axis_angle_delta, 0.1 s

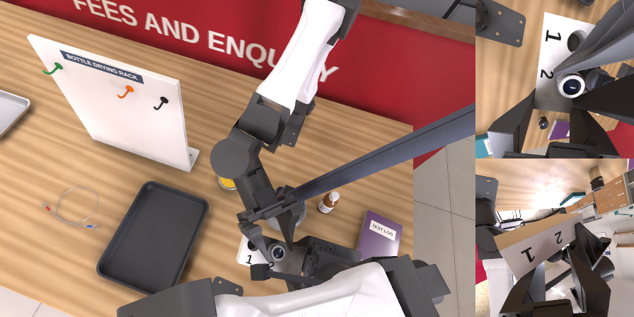R 2 141 156, -72 62 -32, -67 -73 10, 43. L -34 137 118, 19 -31 -93, 8 -94 33, 60. Camera 67 284 661, 12 -50 -86, -93 -37 8

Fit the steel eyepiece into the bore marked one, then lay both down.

right position: -0.4 0.3 -0.6; rotation: 0.21 0.89 -0.41 0.1; gripper: 4.3
left position: 0.0 0.0 0.0; rotation: 0.94 0.33 -0.04 0.1; gripper: 5.0
